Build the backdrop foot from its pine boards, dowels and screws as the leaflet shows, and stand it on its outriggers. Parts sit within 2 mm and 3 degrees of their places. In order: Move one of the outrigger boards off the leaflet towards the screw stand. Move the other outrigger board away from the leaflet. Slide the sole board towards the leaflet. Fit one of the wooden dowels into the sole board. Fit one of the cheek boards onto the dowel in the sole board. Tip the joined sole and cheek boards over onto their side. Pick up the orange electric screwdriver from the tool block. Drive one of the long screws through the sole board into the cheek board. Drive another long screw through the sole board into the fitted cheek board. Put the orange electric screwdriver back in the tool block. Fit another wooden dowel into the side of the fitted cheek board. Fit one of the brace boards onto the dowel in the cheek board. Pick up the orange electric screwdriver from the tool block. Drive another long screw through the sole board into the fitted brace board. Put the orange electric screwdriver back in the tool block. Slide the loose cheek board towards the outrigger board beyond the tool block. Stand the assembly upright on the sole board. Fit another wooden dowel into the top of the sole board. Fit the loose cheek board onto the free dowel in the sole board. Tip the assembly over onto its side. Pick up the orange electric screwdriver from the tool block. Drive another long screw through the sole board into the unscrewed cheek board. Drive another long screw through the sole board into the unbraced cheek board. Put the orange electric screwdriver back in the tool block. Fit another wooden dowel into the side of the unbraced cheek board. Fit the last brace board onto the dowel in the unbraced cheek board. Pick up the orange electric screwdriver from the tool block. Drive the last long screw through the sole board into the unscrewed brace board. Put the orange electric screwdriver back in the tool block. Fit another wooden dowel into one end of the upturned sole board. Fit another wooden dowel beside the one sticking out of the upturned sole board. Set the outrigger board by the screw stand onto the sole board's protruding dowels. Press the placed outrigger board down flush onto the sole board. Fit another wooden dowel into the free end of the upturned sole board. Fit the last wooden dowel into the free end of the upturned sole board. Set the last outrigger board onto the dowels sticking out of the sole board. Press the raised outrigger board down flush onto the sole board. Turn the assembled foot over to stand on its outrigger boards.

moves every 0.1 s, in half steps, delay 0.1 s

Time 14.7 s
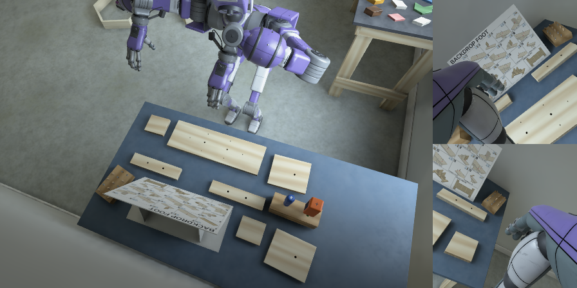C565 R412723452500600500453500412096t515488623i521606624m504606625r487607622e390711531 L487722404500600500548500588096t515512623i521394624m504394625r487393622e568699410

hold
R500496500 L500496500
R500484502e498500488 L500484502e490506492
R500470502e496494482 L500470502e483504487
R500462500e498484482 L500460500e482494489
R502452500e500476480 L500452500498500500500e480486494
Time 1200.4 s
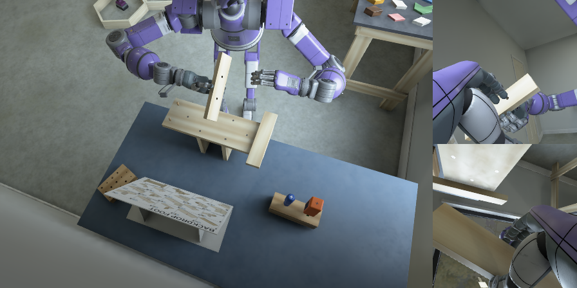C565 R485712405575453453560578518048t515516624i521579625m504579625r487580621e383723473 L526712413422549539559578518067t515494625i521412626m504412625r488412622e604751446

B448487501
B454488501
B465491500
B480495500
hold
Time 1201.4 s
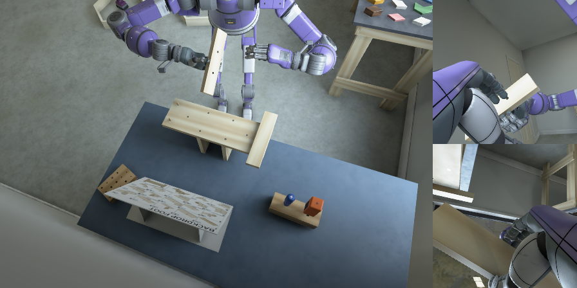C565 R482712431575453453560578518048t515516624i521579625m504579625r487579621e379723502 L523712439422550539559579518067t515494625i521412626m504412625r488412622e601751475

hold
Lt501499500i500499500
Lt522487501i501490498m500494501r500498500
Lt547463491i502474493m500479501r499488499
Lt553440474i504458482m500455492r498471496
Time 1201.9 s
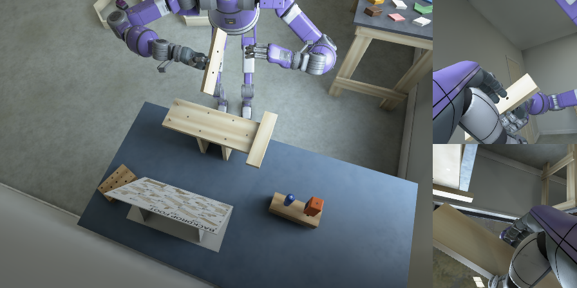C565 R482712431575453453560578518048t515516624i521579625m504579625r487579621e379723502 L523712439422550539559579518064t539482625i522401623m504404627r487408622e601751475

Lt530427457i505460477m501450482r496455483
Lt497436457i504473480m501464481r496463482
Lt484461473i502488489
Lt490484488i500498499m500492492r499491492
Lt495499501i499523515m500509507r500498498
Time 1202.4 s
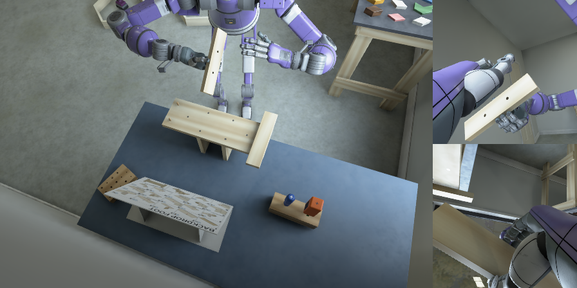C565 R482712431575453453560578518048t515516624i521579625m504579625r487579621e379723502 L523712439422550539559578518029t561399575i527359599m504352607r483361603e601751475

Lt497512513i496574514m500557520r502534517
Lt489524522i495594477m501600495r505586507
Lt479532523i496568450m501591451r507598464
Lt477523514i498526456m505548439r505562439
Lt484511506m502508465
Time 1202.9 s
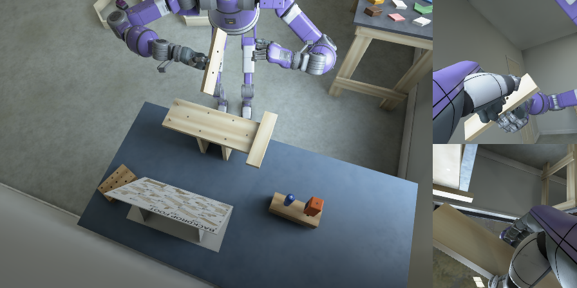C565 R482712431575453453560578518048t515516624i521579625m504579625r487579621e379723502 L523712439422550539559578518000t541429601i521458571m507460576r490463577e601751475

Lt494504501i500500494m499500489
Lt499503500i500499495m499500496
Lt506494494r500500499
Lt506485486i500500498
Lt502485486
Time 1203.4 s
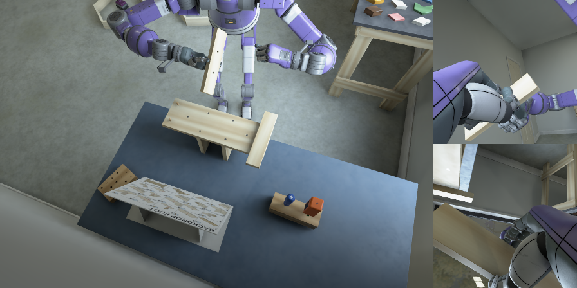C565 R482712431575453453560578518048t515516624i521579625m504579625r487579621e379723502 L523712439422550539559578518000t538430599i521458564m505460564r490462559e601751475

hold
Lt498495494
hold
Lt498497495
Lt498497496
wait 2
R499502513493496501500 L501506487499496493500
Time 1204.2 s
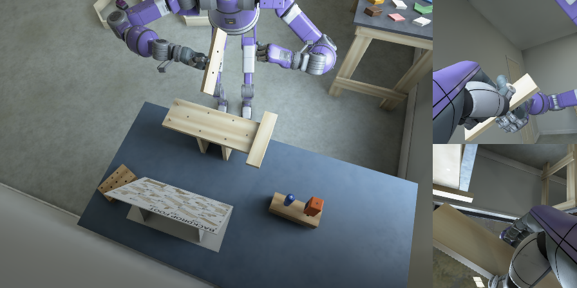C565 R482712431575453453560578518048t515516624i521579625m504579625r487579621e379723502 L523712439422550539559579518000t539420588i521457564m505460564r490462559e601751475

R495504526483490503500 L503512473498494486500
R491506544471484507500 L506520452495488476500
R490508561461478509500e493532534 L508528433495482467500
R488510569456474509500e494536537 L510532424495480463500
R488512569454472510500 L510534419494480460500
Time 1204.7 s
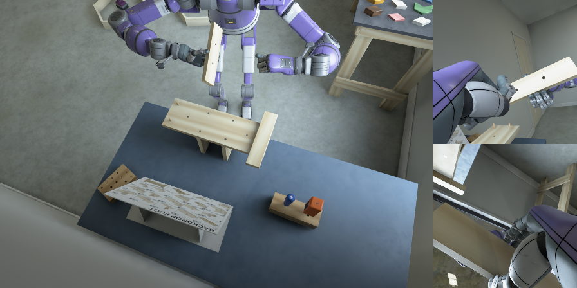C565 R480714445584449481553585504048t515516624i521579625m504579625r487579621e378729510 L525719424433569528574563524000t539420588i521457564m505460564r490462559e601742470

R489510572452472509500 L510536415492478459500
R489508572452472509500 L509536416492478459500
R489508574452472509500 L509536416491478456500
R489508572451472511500 L507538416491478456500
R488508556451472511500 L506538415493478457500
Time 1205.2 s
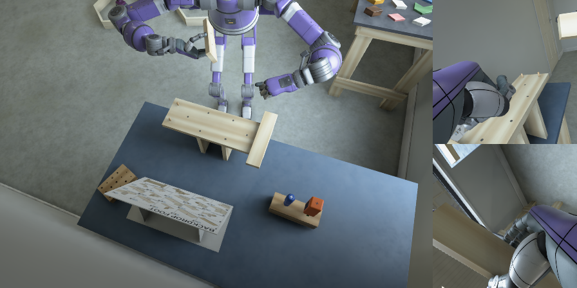C565 R478717465588457521547586481048t515516624i521579625m504579625r487579621e376729517 L528729402458590513586536535000t539420588i521457564m505460564r490462559e597733461

R484508536451470511500 L506538413493478457500
R481508509454472510500 L507538417492478459500
R477508492452472509500 L505540421491480461500
R477508483452472509500e514516454 L502542437492484468500
R476508480454472510500e514510454 L502544457495490478500
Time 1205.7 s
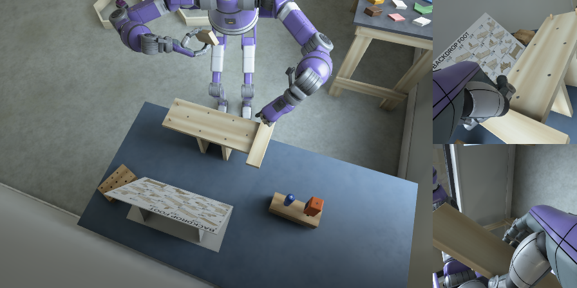C565 R472720472580484558548576456048t515516624i521579625m504579625r487579621e377730514 L532740380492600503586506551000t539420588i521457564m505460564r490462559e585723451

R478508481454472510500 L502546477496494489500t499497497
R477506483452472509500 L500544491497498497500
R477506483452472509500 L498534499
R477508483454474510500 L497520501
R478508486453474512500 L500510500
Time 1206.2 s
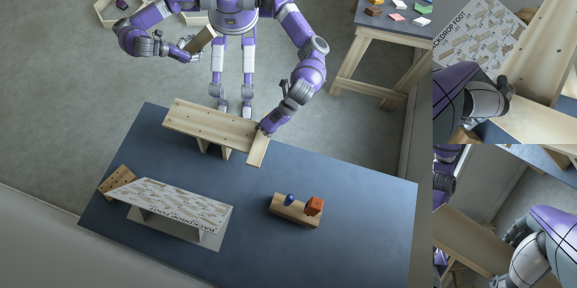C565 R464725467559527576557554438048t515516624i521579625m504579625r487579621e382733500 L532751375500600500584500554000t540420588i521457564m505460564r490462559e582726450

R477506487453472512500 L500504500
R477506487452472509500e506486481
R478508486452472509500e500482489
R477508479454474510500
R476508470456474511500
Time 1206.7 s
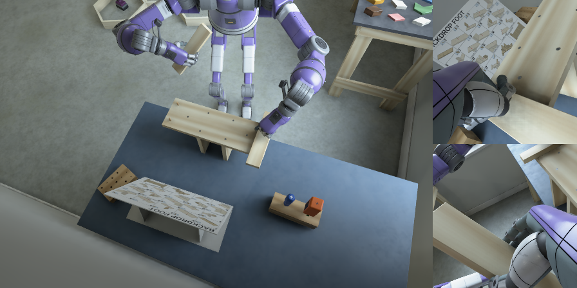C565 R456728462535565568569531435048t515516624i521579625m504579625r487579621e384730495 L532752375500600500584500554000t540420588i521457564m505460564r490462559e582726450

R476506447456474509500
R476506426461476509500
R476508412462478507500
R475508410462478507500
R474508407461478509500
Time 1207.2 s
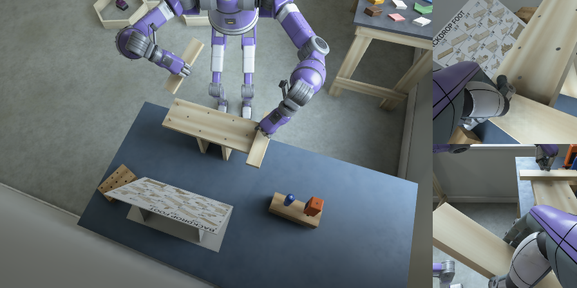C565 R448731441516589543582513444048t515516624i521579625m504579625r487579621e391729484 L532752375500600500584500554000t540420588i521457564m505460564r490462559e582726450

R476506408463480510500
R474508407461480509500
R473510409462478507500e523484473
R475512414464480508500
R478518427468484508500
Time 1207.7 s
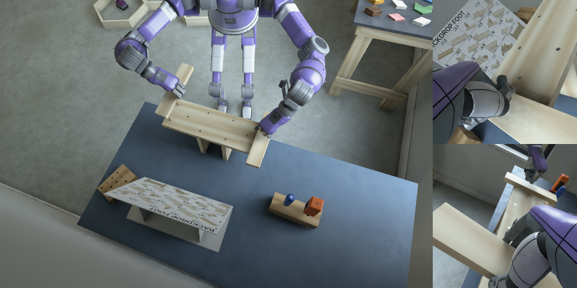C565 R441734417504599515590503457048t515516624i521579625m504579625r487579621e397726476 L532752375500600500584500554000t540420588i521457564m505460564r490462559e582726450

R484528447478488505500
R493534473488494503500
R497532488
R499522497
hold
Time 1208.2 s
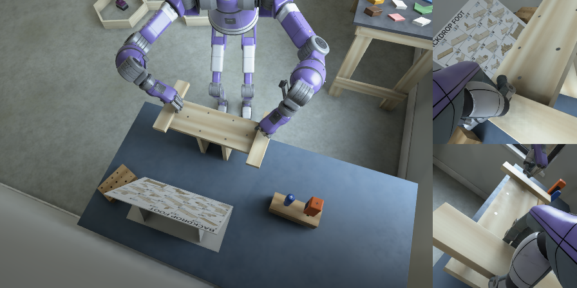C565 R438742407499600501593501464048t515516624i521579625m504579625r487579621e400728474 L532752375500600500584500554000t540420588i521457564m505460564r490462559e582726450

R500502500
hold
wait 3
R502502501 L500504500
R502506501 L500510500
R499510502 L499516502
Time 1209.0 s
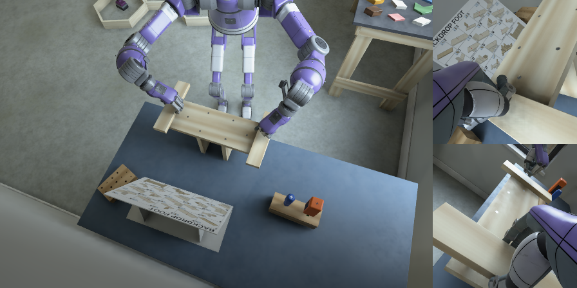C565 R438743407499600501593501464048t515516624i521579625m504579625r487579621e399729474 L532752375500600500584500554000t540420588i521457564m505460564r490462559e582726450

R499512502 L499518502
R500512500 L500518500500498500500
R500508500 L500514500
hold
hold
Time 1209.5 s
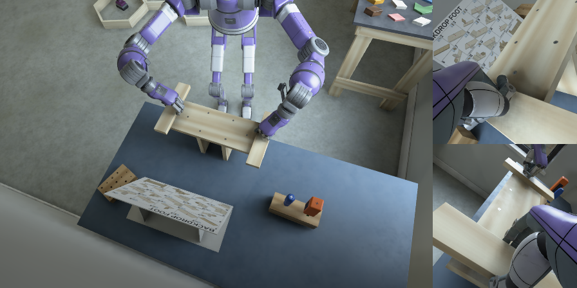C565 R438746407499600501593501464048t515516624i521579625m504579625r487579621e399731475 L532756375500600500584500555000t540420588i521457564m505460564r490462559e582728451

hold
hold
hold
L503500499
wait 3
Rt501535490i501480497m500486497r501495500 E492499
E470497
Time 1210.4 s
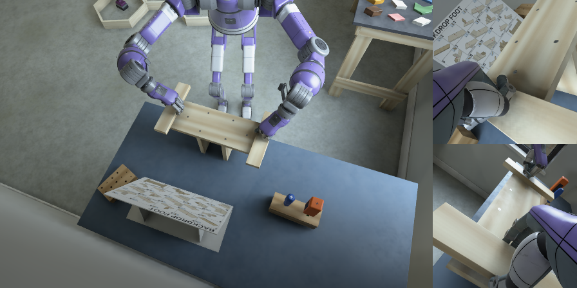C565 R438746407499600501593501464048t515516624i521579625m504579625r487579621e399731475 L532756375500600500584500555000t540420588i521457564m505460564r490462559e582728451

E438493
R500500500 E405490
E380487
E371487
E377487
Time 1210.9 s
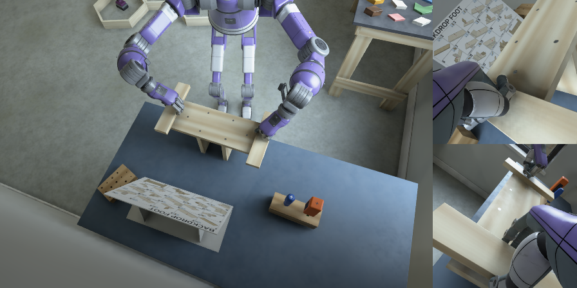C565 R438746407499600501593501464048t515516624i522579626m504579626r488580622e399731475 L532756375500600500584500555000t540420588i521457564m505460564r490462559e582728451

E399490
E432493
hold
hold
hold
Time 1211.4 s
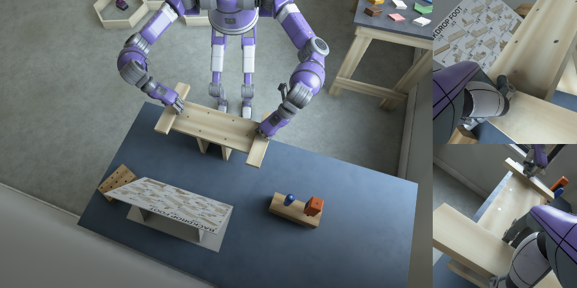C565 R438746407499600501593501464048t515516624i522579626m504579626r488580622e399731475 L532756375500600500584500555000t540420588i521457564m505460564r490462559e582728451

hold
hold
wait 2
R499498498499500498500t501533490i499481496m500487496
R498498496498502496500t501532491
R498500496498502496500t501531492i499482497m500488497
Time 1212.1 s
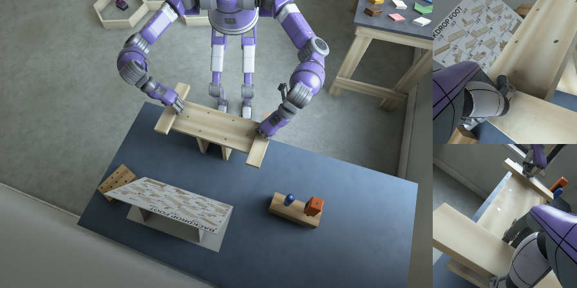C565 R438745407500600500593500464048t515516624i522579626m504579625r488579622e399731475 L532756375500600500584500555000t540420588i521457564m505460564r490462559e582728451

R498500496498502496500t502533491
Rt502534490i499482496m500488497
hold
hold
R500502500t502537489i500479496m501487497r500495499 L500498500
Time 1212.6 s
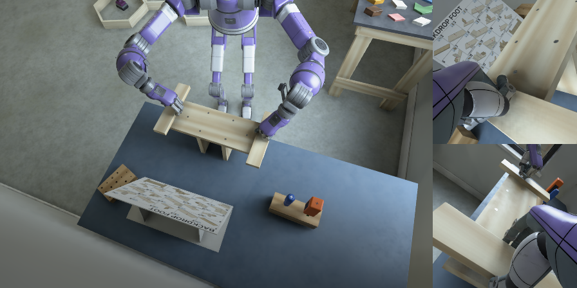C565 R438746406502600499593498462048t515516624i521579625m503579625r488579622e399731476 L532756375500600500584500555000t540420588i521457564m505460564r490462559e582728451

R500504500t502538488m501486497 L499496498
R500508500497498499500 L499498498
R500510500 L500502500
R500512500t502537489 L500506500
R500510500 L500508500
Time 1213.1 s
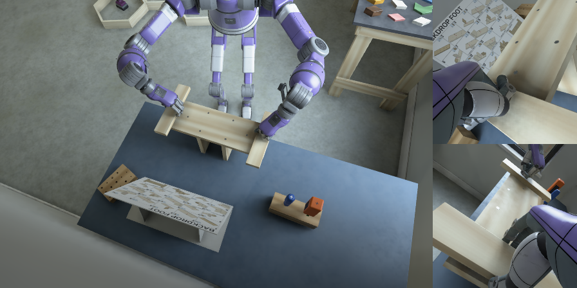C565 R438748406503600498593497463048t515516624i522578625m504579626r487579622e398732476 L532756375500600500584500555000t540420588i521457564m505460564r490462559e582728450

R500512500t502536489i499480496m500487496 L500508500
R500512500 Lt497497496
R499512498 Lt497498497
hold
Rt502537489i500479496 L501506497t497499498
L501506497
Rt502529493i500484498m500489498r500496500
R499508498t500510499i499494500m500496500r500499500 L501500497
R499506498t500499500i499500500m500501500r500501500 L501494497
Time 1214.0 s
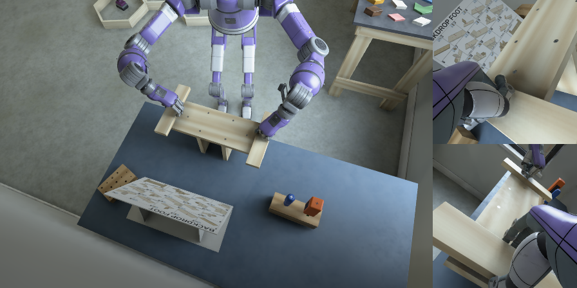C565 R438748406502600498593497463048t515516624i522579626m504579625r487579622e398733476 L532757375499600500584501555000t538419586i521457563m505460564r490462559e582728451

R500504500t500499500i500501500r500501500 L499494498t500497498
R500500500t500499500i500502500m500502500r500502500 L498496501499500498500t500497498
Rt500499500i500502500m500502500r500503500
R500496500t500494500i500505500m500506500r500505500
R500488500t500489500i500510500m500510500r500510500
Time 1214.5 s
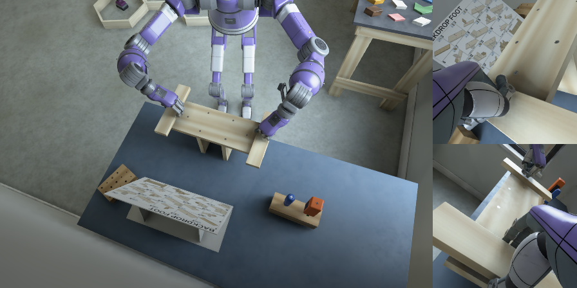C565 R438748406503600498593497463053t515513624i521581626m504582626r487582622e398733476 L532756375500600500584500555000t539419587i521457564m505460564r490462559e582728450

R500478500t500489500i500511500m500511500r500510500
R500460500t500493500i500506500m500506500r500506500
R500446500t500498500m500501500
R500438500
R500440500
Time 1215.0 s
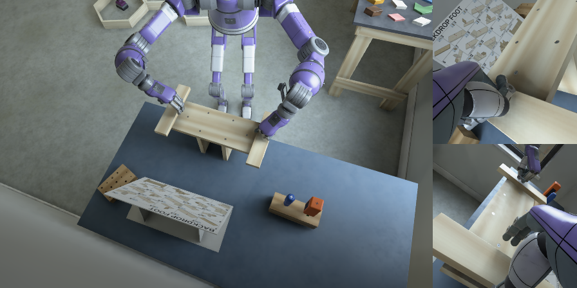C565 R438738406503600498593497463076t515501624i521592626m504592626r487592622e400727473 L532756375500600500584500555000t539419587i521457564m505460564r490462559e582728450

R500454500
R500470500
R500488500
R500496500
hold
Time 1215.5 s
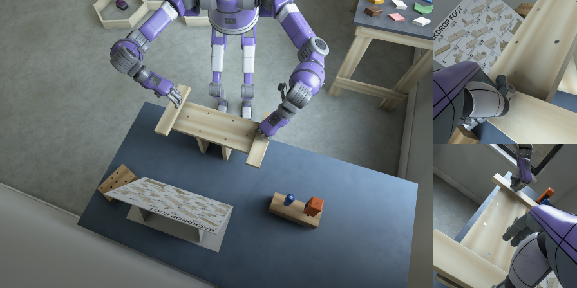C565 R438729406503600498593497463075t515502624i521592626m504592626r487592622e401723472 L532756375500600500584500555000t539419587i521457564m505460564r490462559e582728450

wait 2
Rt517510502i500508498m500504500r500501500
Rt543531495i502521494m500516499r500510499
Rt555557479i504541480m500539493r498521496
Rt538574460i505539477m501548484r496540485
Rt497575453m501541479r496536483
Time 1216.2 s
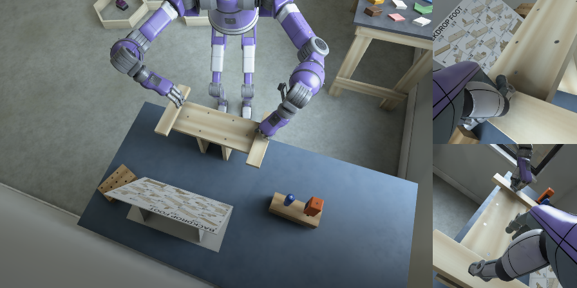C565 R438729406503600498593497463068t557530620i523615619m504611625r487603621e401723472 L532756375500600500584500555000t539419587i521457564m505460564r490462559e582728450

Rt486547469m501522484r498523486
Rt483523484i501504495m500507493r499510491
Rt494503499i499482512m500494505
Rt499490511i497433516m500445522r501478513
Rt495477521i494406484m501400498r505422512
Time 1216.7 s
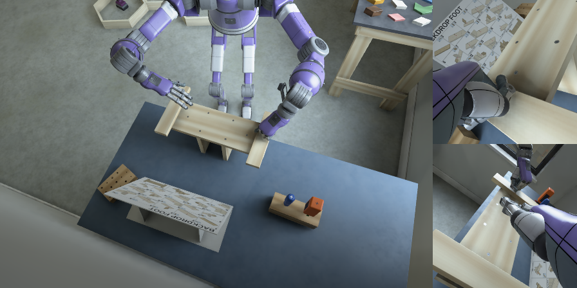C565 R438729406503600498593497463025t558603574i526637603m504649606r483641602e401723472 L532756375500600500584500555000t539419587i521457564m505460564r490462559e582728450

Rt483469523i495426451m501404456r507400474
Rt478476516m498447440r505428445
Rt482487506r502475446
Rt492494501i500500494m501500487
Rt498495502i500501496m501500495
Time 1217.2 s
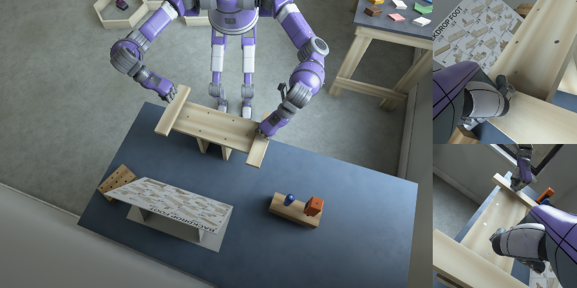C565 R438729406503600498593497463000t537570601i520541568m505540568r490537567e401723472 L532756375500600500584500555000t539419587i521457564m505460564r490462559e582728450

Rt507501499
Rt506516484m500500499
Rt502516484
Rt499512487
hold
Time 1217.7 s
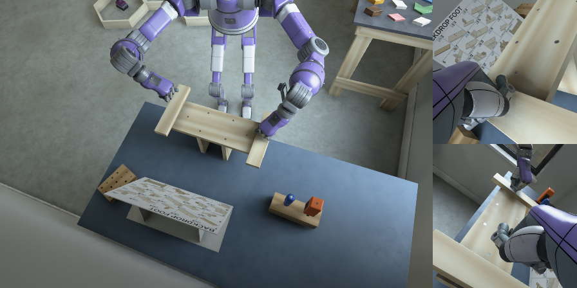C565 R438729406503600498593497463000t541580590i520543564m506540564r490538559e401723472 L532756375500600500584500555000t539419587i521457564m505460564r490462559e582728450

hold
hold
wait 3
R501506502500508500500
R500512504500516500500e480508519
R498522510503528501500
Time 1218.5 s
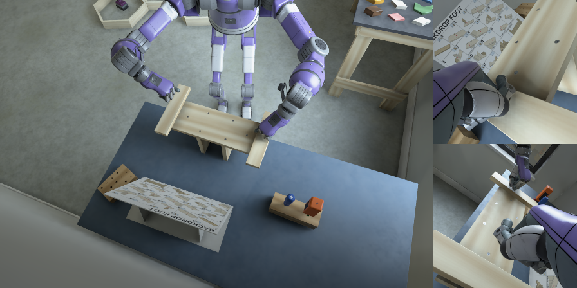C565 R438730406503600498591497459000t541581588i520544564m506540564r490538559e400723472 L532756375500600500584500555000t539419587i521457564m505460564r490462559e582728450

R495530513503540501500
R496536515501546502500
R497538517501548502500
R497538517501548502500
R496540515501546502500
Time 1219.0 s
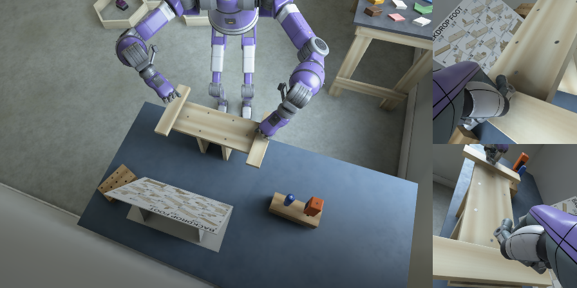C565 R437739410500600499568499427000t541581588i520544564m506540564r490538559e392729482 L532756375500600500584500555000t539419587i521457564m505460564r490462559e582728450

R497540513502536499500
R498536510502526499500
R500530504500514500500
R501520502500504500500
R500510500
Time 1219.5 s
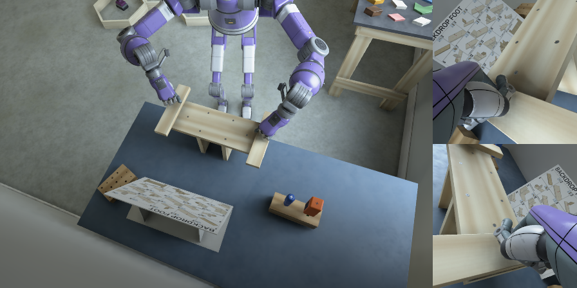C565 R437749413500600500548500412000t541581588i520544564m506540564r490538559e388734489 L532756375500600500584500555000t539419587i521457564m505460564r490462559e582728450

hold
hold
hold
R500504500
R500508500
R498514501 L500502500
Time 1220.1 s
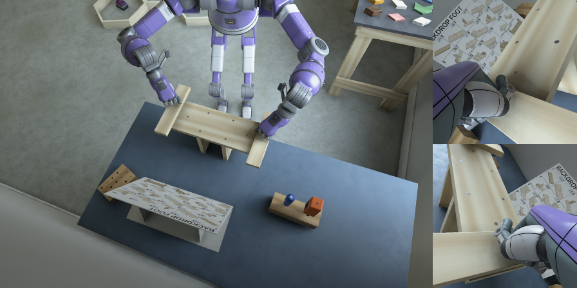C565 R437750413500600500548500412000t541581588i520544564m506540564r490538559e388734489 L532756375500600500584500555000t539419587i521457564m505460564r490462559e582728450

R498518501 L500504500
R500520500 L500508500
R500520500 L500512500
R500522500503502501500t496502496 L500512500t498497497
R500526500t496501497 L500516500t497498496
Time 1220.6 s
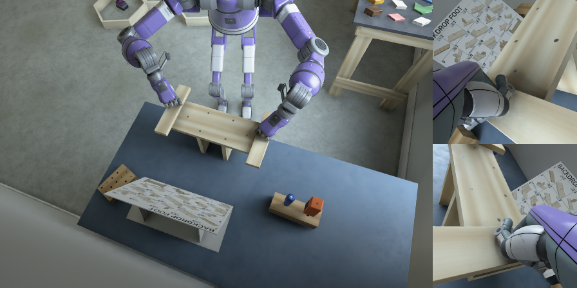C565 R437753413500600499547499412000t540582587i520544563m506540564r490538559e388736491 L532757375500600499584501555000t538419586i521456564m505460564r490462559e582729451

R500528500t497499498 L500518500t497498497
R500526500t497499499
Rt498499499 Lt497499497
Rt497499498
R498524501
L502518499
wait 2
R498526501
R498530501 L502520499
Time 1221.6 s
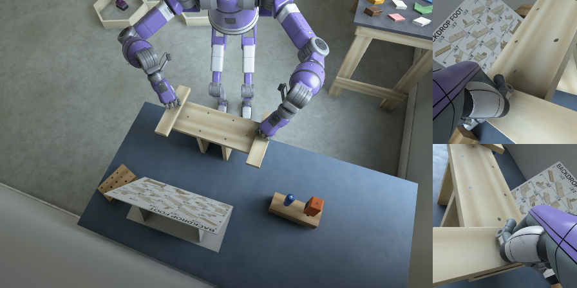C565 R437754413500600498547498412000t537580583i520542564m506540563r490538559e388736491 L532757375499600498584502555000t537419583i521457563m505460563r490462559e582729451

R498534501 L502522499
R498538501 L502526499
R498540501 L501528497
R498538501t501505501 Lt499497499
R498538501t498506499 Lt497496497
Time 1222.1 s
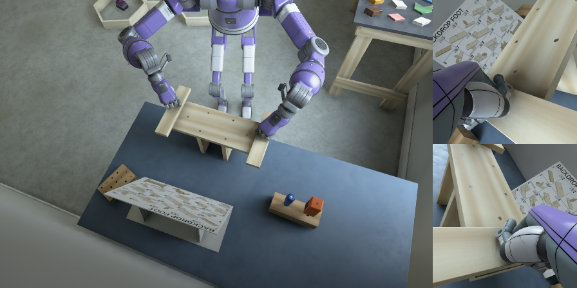C565 R437755413501600497547497412000t537580583i520542564m506540564r490538559e388737492 L532757375499600498584502555000t537419583i521457563m505460563r490462559e582729451

Rt495508497 Lt496495494
Rt493507493
Rt493506490
Rt494504493 L502528499
Rt497502494 Lt499498498
Rt501501499 Lt499498499
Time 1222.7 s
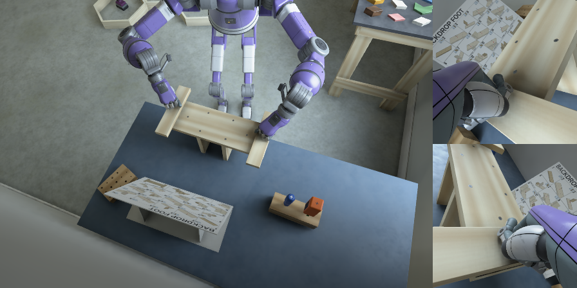C565 R437755413501600496547497412000t536583583i520544563m506539563r490538559e387737492 L532757375498600497584503555000t537418583i521457563m505460563r490462559e583730451

R498538501t503501501
R499540503 L502526499t497498496
R499542503t499501499 Lt497498496
R499544503t496500498 L502528499
Rt497498499 Lt498498498
Rt498497500 Lt500498500
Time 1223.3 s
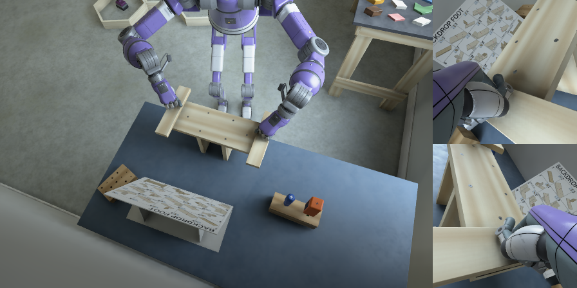C565 R437755413501600496547496412000t538582584i520544564m506539563r490538559e387737492 L532757375499600497584503555000t536419583i521457563m505460563r490462559e583729451

hold
Rt498498499 Lt499498499
Lt497498496
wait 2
Rt503504503 Lt498498498
Lt500498500
R499544503t501504502
Rt496503500 Lt499498500
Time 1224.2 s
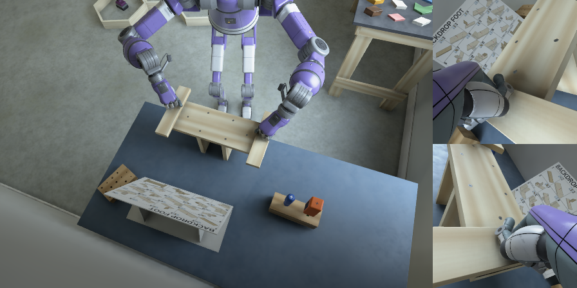C565 R437756413501600496547496412000t539583585i520544563m506539563r490538559e387738492 L532757375499600497584503555000t537418584i521457564m505460563r490462559e583730451

Rt495503495 Lt497498497
Rt496500497
Rt497498499 Lt497499497
Rt498500499 Lt497499497
Rt497500498 Lt499499499
Rt497500497m500500501 Lt500498500
hold
R497538504t498501499 L502524499t498498499
R497530504t501502502 L502520499t497498497
R498518501t502502502 L502510499t497498496
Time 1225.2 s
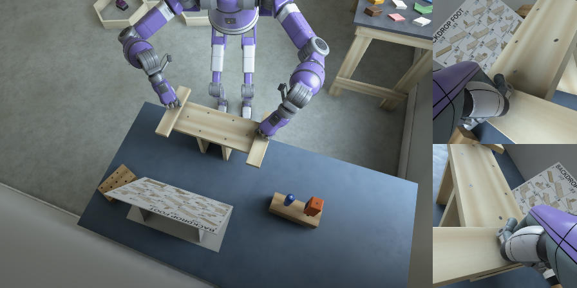C565 R437756413501600496547496412000t536581582i520542563m506539563r490538559e387737492 L532757375499600498584502555000t537418584i521457564m505460563r490462559e583729451

R496504497t502502502 L502502499
R492496484t502502501 L499500498t499498499
R485492469 L499498498t500498500
R482492455 Lt500498500
R481500452m500500499 Lt500498500
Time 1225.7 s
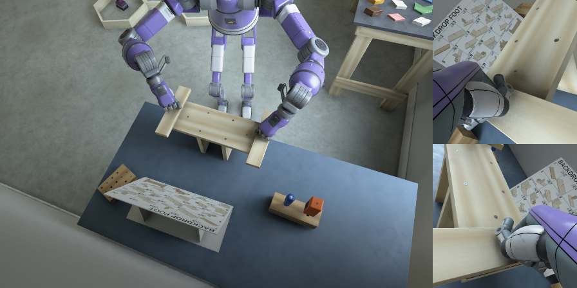C565 R434754408500600500547500412000t541582586i520543564m506539564r490538559e390736487 L532757375500600500584500555000t538419584i521457564m505460564r490462559e582728450

R483508461 L500502500
R489514474 L500506500
R496516487 L500510500
R497522495 L500514500
R497530499t496501497 L500520500t497498497
